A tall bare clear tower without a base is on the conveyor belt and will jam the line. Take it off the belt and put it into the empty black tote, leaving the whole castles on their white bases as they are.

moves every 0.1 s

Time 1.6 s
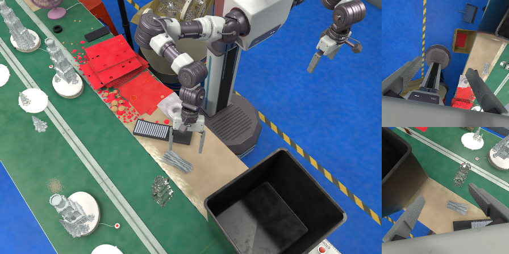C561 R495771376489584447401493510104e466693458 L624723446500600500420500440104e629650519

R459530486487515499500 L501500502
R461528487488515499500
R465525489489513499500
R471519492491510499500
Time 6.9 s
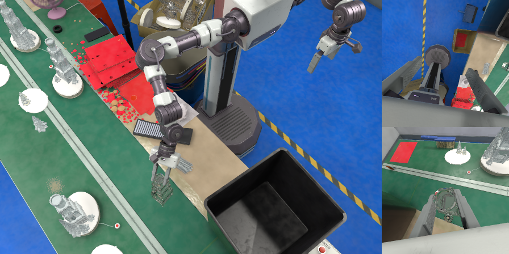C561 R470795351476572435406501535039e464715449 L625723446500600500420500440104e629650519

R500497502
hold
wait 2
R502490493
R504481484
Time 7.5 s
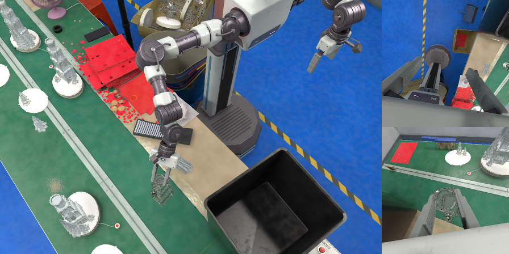C561 R470793349476572435406500535039e464715449 L625723446500600500420500440104e629650519

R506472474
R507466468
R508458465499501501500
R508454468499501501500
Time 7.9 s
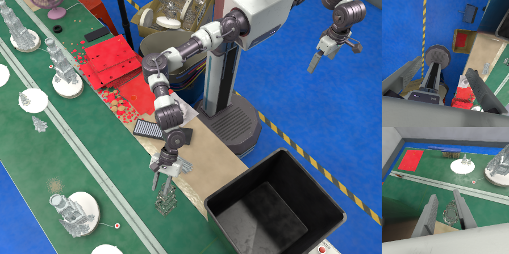C561 R473778335475572435406500535035e469725441 L625723446500600500420500440104e629650519

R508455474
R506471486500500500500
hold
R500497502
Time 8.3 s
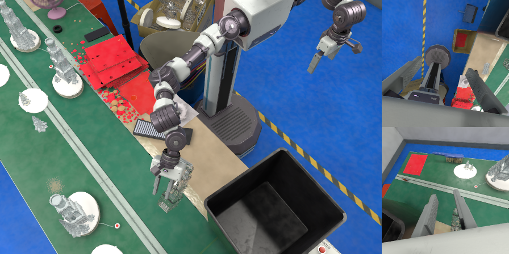C561 R475769329476572435406500535035e477732432 L625723446500600500420500440104e629650519

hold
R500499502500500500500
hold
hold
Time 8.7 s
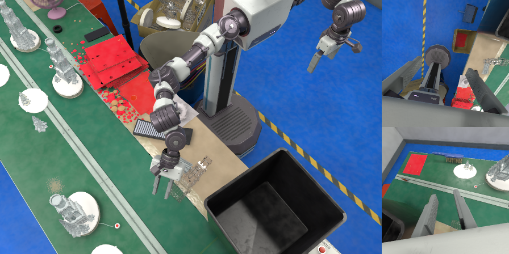C561 R475769329476572435406500535035e477732432 L625723446500600500420500440104e629650519

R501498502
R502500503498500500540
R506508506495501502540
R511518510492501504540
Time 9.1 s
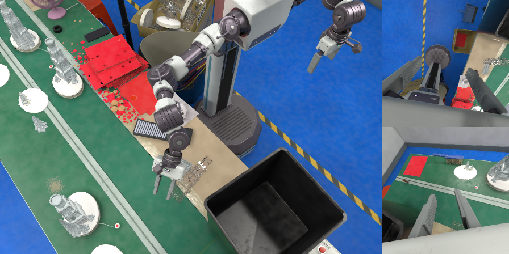C561 R476770330474570433407500536041e475731434 L625723446500600500420500440104e629650519

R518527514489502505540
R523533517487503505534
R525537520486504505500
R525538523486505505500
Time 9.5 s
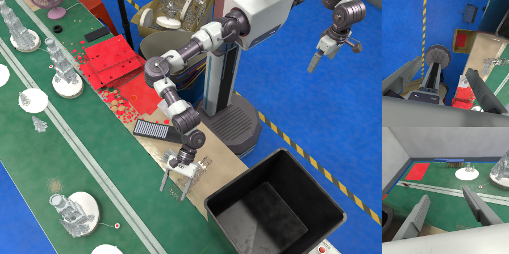C561 R485785337465553423409500541080e470728439 L625723446500600500420500440104e629650519

R524538526488507505500
R523537529490508505500
R522535531492509505500
R522533534494509504500
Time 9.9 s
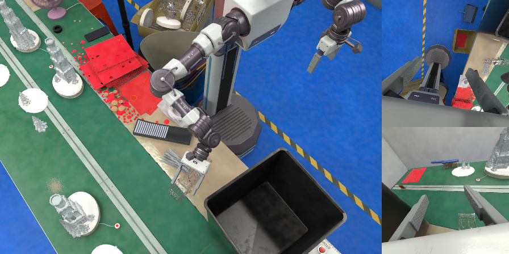C561 R495802348453540421414500551083e474740436 L625723446500600500420500440104e629650519

R523531535496509502500
R522530537499509500500e516569511
R520529540502508499500
R518530545505508497500
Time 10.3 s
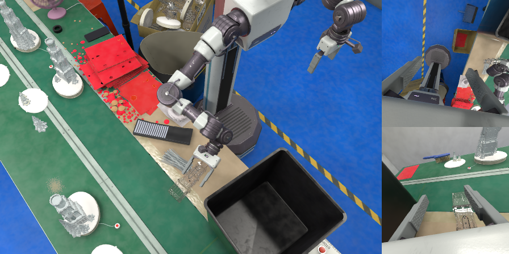C561 R504815364444540427421500561083e480766441 L625723446500600500420500440104e629650519

R520529548507507494500
R521527548509506493500
R519523543510504492500
R517520538510502492500e516538537
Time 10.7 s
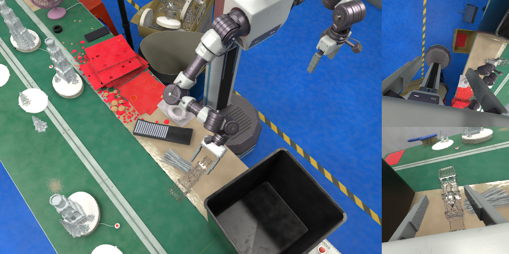C561 R512826382444555438426500567083e486789457 L625723446500600500420500440104e629650519

R512514529507501494500e513527529
R508510521505500495500
R504504510503500497500
hold
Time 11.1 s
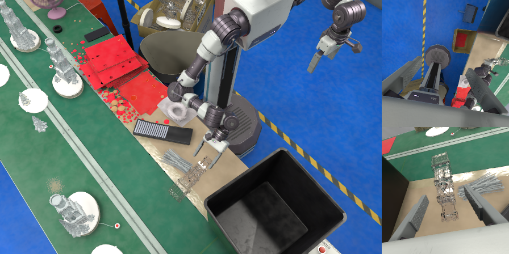C561 R515830389448563442426500567083e490798467 L625723446500600500420500440104e629650518

hold
R500499501
hold
R502502503500500500486
R506509505502501499500
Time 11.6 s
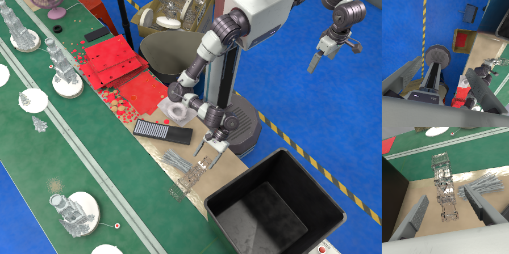C561 R515831390448563442426500567081e490798467 L625723446500600500420500440104e629650518

R510516508503501497500
R513523510505501495500
R511526509505501495500
R506523506503501497500
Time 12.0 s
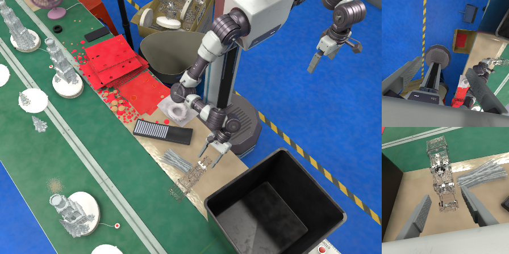C561 R520839392451569447427500568069e493801468 L625723446500600500420500440104e629650518

R502518503
R501513501
R501507501
hold
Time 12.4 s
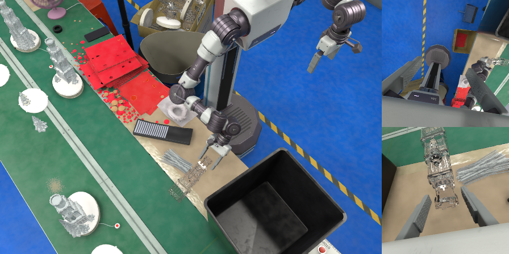C561 R520846393451570448427500569069e492799466 L625723446500600500420500440104e629650518

R500499501
R500499501500500500469
hold
hold
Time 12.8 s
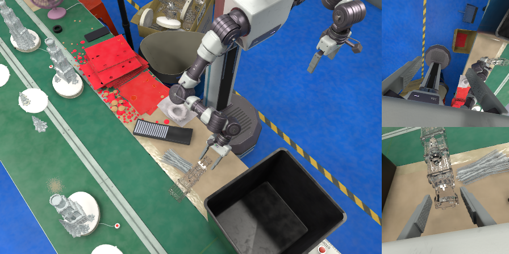C561 R520846393451570448427500569062e492798465 L625723446500600500420500440104e629650518

hold
hold
hold
hold
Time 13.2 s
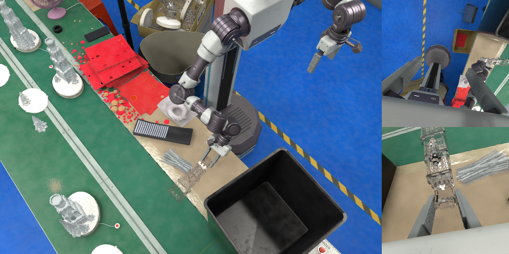C561 R520846393451570448427500569042e492798465 L625723446500600500420500440104e629650518

hold
R500498502500500500504
hold
R500499501500500500496
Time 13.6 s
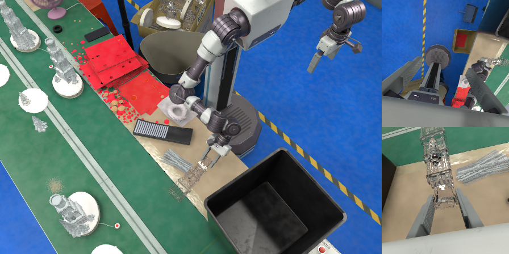C561 R520846393451570448427500569045e492799466 L625723446500600500420500440104e629650518

R500499501500500500494
hold
hold
hold
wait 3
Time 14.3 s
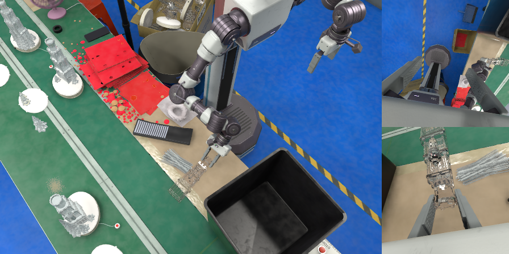C561 R520846393451570448427500569042e492799466 L625723446500600500420500440104e629650518

R500499501500500500504
hold
R500499501500500500497
hold
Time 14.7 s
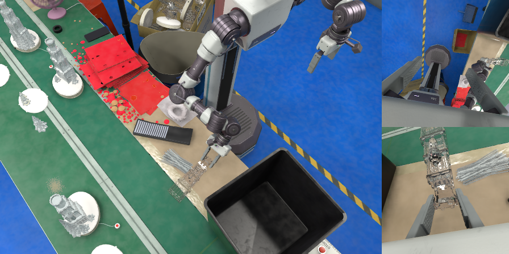C561 R520846393451570448427500569045e492799466 L625723446500600500420500440104e629650518

hold
hold
R500497501
R499493500
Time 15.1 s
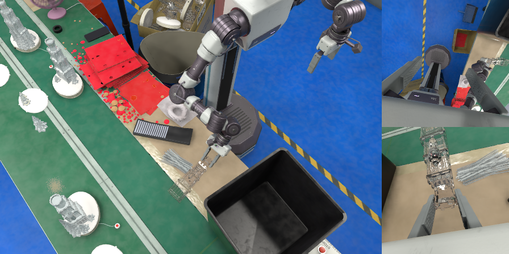C561 R520846393451570449427500569042e492799466 L625723446500600500420500440104e629650518

R498486499
R496478496
R493472494
R490465490e514510506
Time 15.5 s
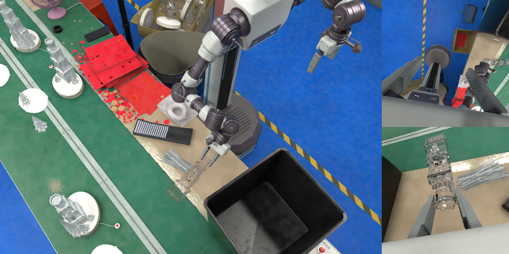C561 R518838391452571449427500569042e494802469 L625723446500600500420500440104e629650518

R487461487e517510503
R485461485e516507497
R482462483e514504491
R480464480e512500486
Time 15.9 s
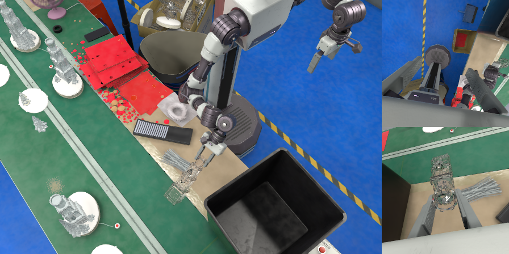C561 R511822383452571449427500569042e502806470 L625723446500600500420500440104e629650518

R478467478e509497482
R476470476e507494479
R475473475500500500500e506492477
R474476474500500499500e503489475
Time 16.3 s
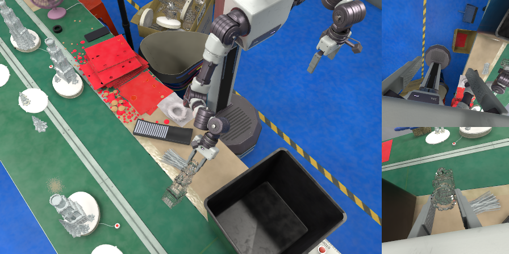C561 R501811372453572450427500569042e507805462 L625723446500600500420500440104e629650519

R474478474500500499500
R473482473501500499500
R472485472501500499500
R472489471501500499500
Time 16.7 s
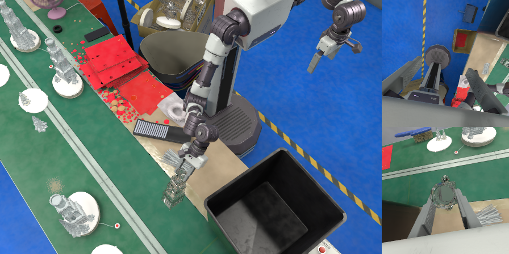C561 R489805360454574451427500569042e507799451 L625723446500600500420500440104e629650519

R472491472501501499500
R475494475
R478497478500500499500
R482499483
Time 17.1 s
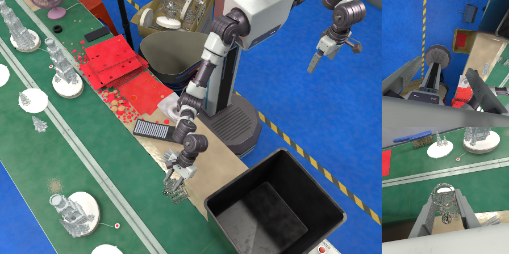C561 R480803350455576453428500569041e501789444 L625723446500600500420500440104e629650519

R488500488
R495500496500500500500
R499500500
hold
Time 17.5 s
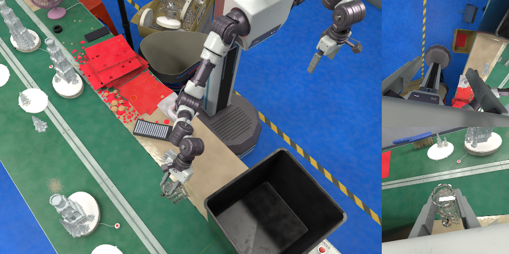C561 R477804347456576453428500569041e498786442 L625723446500600500420500440104e629650519

hold
R503498504
R506498507501500499500
R510498510
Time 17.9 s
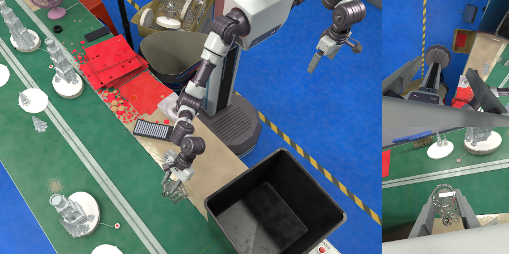C561 R478803349456577454428500569041e500787442 L625723446500600500420500440104e629650519

R513498513501500499500
R516498515501500499500
R516498515502500499500
R514498513502500499500
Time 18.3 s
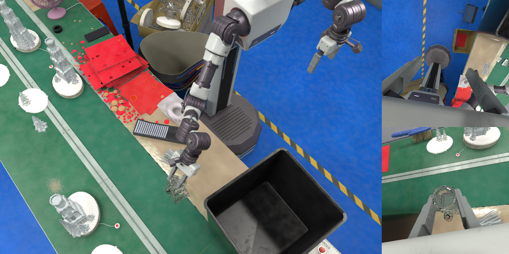C561 R484803354457578455427500569041e506792443 L625723446500600500420500440104e629650519

R512499511501500499513
R509499509
R506499506
R502499504
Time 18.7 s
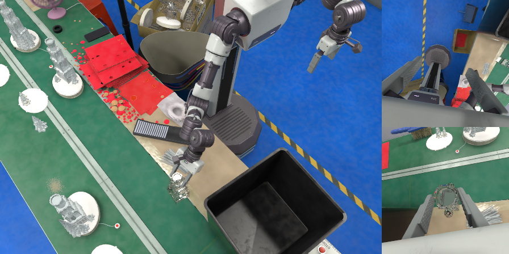C561 R488803356458579455427500569054e509794444 L625723446500600500420500440104e629650519

R501499502
hold
hold
hold
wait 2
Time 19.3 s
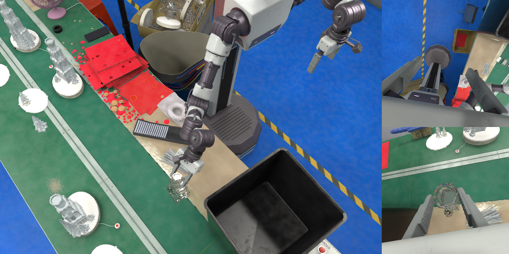C561 R488803357458579455428500569054e510794444 L625723446500600500420500440104e629650519

R497499499500500500495
R495499497500500500482
R496499497
hold
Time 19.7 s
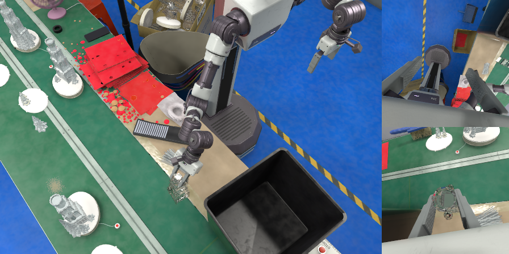C561 R486804355458579456428500569040e508793444 L625723446500600500420500440104e629650519

R500499501500500500500
hold
R500499501500500500494
hold
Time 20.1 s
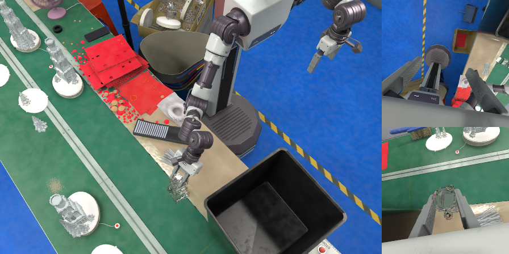C561 R486804355458579456428500569040e508793443 L625723446500600500420500440104e629650519

R500496501
R500493502
R500489502
R501486502
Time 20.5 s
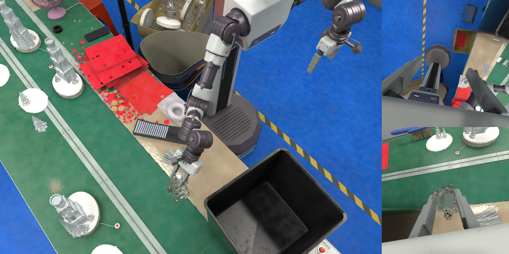C561 R486801355458579456428500569040e509793442 L625723446500600500420500440104e629650519

R501484502
R501485502
R500489502
R500492501
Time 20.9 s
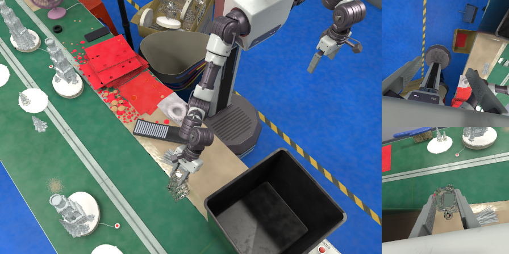C561 R486797355458579456428500569040e511791440 L625723446500600500420500440104e629650519

hold
hold
hold
R499489495
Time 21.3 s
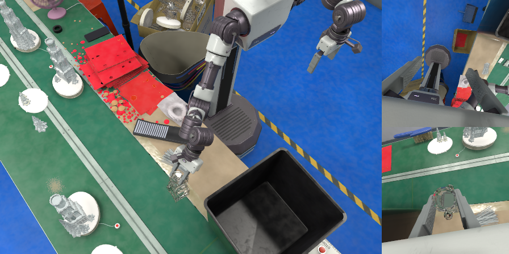C561 R486796355458579456428500569040e511791440 L625723446500600500420500440104e629650519

R498479487500499500500
R497467480500498500500
R498460477499497500500
R497451478499496500500
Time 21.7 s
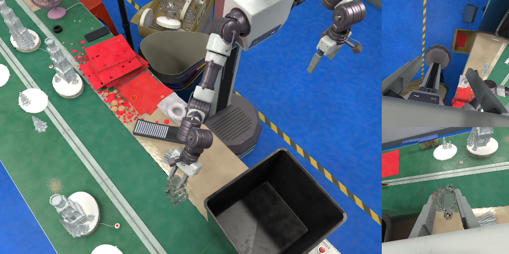C561 R485783345459579455426499567040e511781431 L625723446500600500420500440104e629650519

R497445482499495500500
R497441486499495500500
R498440489499494500500
R498440491499494500500e504452478
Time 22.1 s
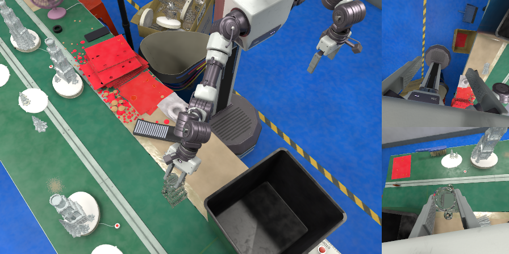C561 R484759339463580452421499561040e512765420 L625723446500600500420500440104e629650519

R499440492499494500500e502450481
R503441491499494500500
R508442490499493500500
R517444489499493500500
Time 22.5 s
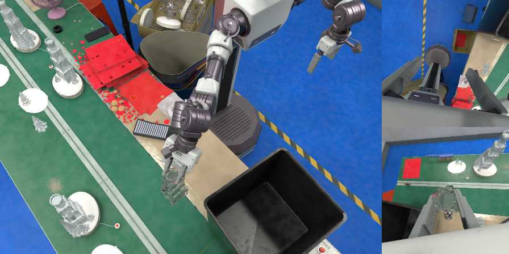C561 R485736334467580449415499553040e513743413 L625723446500600500420500440104e629650519

R527448488499493500500
R539458487499493500500
R548469487498493500500
R554481488498493500500
